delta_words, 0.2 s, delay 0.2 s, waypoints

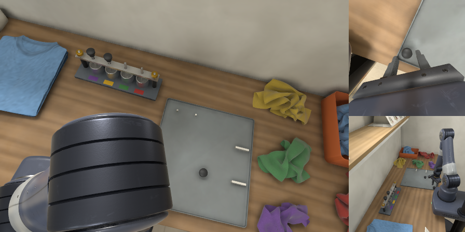R -7 757 27, 0 100 0, 86 0 51, 48. Base. Camera 812, 10 92 38, 99 -11 0

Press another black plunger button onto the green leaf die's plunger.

R right 1 down 28 tipaway 0 B500500500
